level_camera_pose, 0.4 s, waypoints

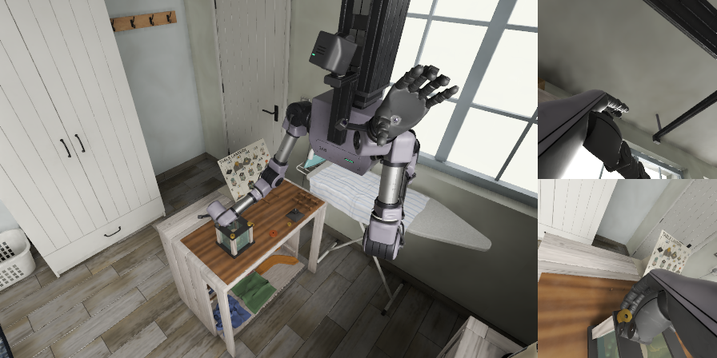R -273 1148 1110, 0 100 0, -13 0 99, 18, tips 12 28 125, 22 60 125, 5 62 126, -12 43 56, -28 40 51. L 213 195 442, -27 -25 -93, -38 91 -14, 96, tips 15 12 123, 26 -105 124, 5 -106 125, -16 -106 122, -40 -102 103. Base. Camera 1322, 0 61 79, 100 0 0
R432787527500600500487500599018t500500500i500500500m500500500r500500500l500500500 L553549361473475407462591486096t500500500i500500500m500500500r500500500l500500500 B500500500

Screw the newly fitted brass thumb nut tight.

R432787527500600500487500599030t501493499i501509500m500508499r500499502l500499502
